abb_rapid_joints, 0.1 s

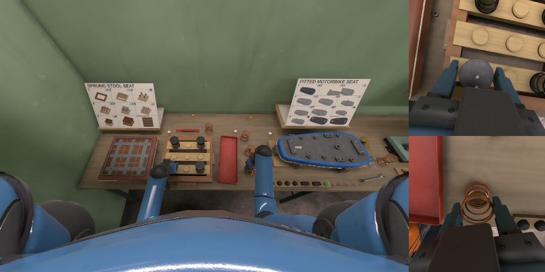R joints 11 -2 90 0 -89 -26, 415 -282 68, 0 0 -100, 25 -97 -1, 55. L joints -5 -19 109 -3 -59 5, 422 197 111, 50 0 -87, -1 -100 0, 64. Torso joints 816. Base. Head 0 58. Camera 99 0 947, 53 0 -85, 0 -100 0
T_ROB_R: MoveAbsJ [11.4,-1.7,90.3,0.2,-88.9,-25.8], vmax, fine, tool0;
T_ROB_R: g_MoveTo 54.9;
T_ROB_L: MoveAbsJ [-4.6,-19.5,108.7,-2.6,-59.2,5.0], vmax, fine, tool0;
T_ROB_L: g_MoveTo 64.1;
Set_torso [815.7];
Set_base [0.0,0.0,0.0];
Set_head [0.1,58.0];

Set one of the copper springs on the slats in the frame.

T_ROB_R: MoveAbsJ [9.8,-2.3,95.7,-0.2,-93.0,-24.3], vmax, fine, tool0;
T_ROB_R: g_MoveTo 45.1;
T_ROB_L: MoveAbsJ [-4.7,-20.6,114.0,-2.4,-64.3,4.8], vmax, fine, tool0;
Set_base [0.1,0.2,0.0];
